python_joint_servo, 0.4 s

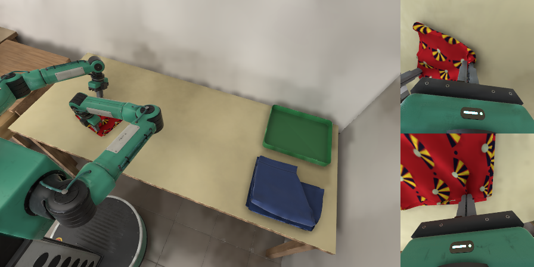R joints 80 7 -99 97 -101 81 -76, 472 89 18, -1 0 -100, -20 -98 0, 2. L joints 73 25 -81 63 88 -102 -51, 657 189 20, -37 0 -93, 93 0 -37, 3. Torso joints 601. Base. Camera 27 -628 1006, 52 16 -84, 34 -94 4
right.servo_j([1.396, 0.119, -1.727, 1.699, -1.767, 1.420, -1.332])
right.gripper.move(0.002)
left.servo_j([1.273, 0.429, -1.405, 1.099, 1.545, -1.778, -0.894])
left.gripper.move(0.003)
torso.move(0.601)
base.move(0.000, 0.000, 0.000)

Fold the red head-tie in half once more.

right.servo_j([1.396, 0.120, -1.728, 1.712, -1.768, 1.422, -1.321])
right.gripper.move(0.000)
left.servo_j([1.273, 0.429, -1.405, 1.098, 1.545, -1.778, -0.895])
left.gripper.move(0.001)
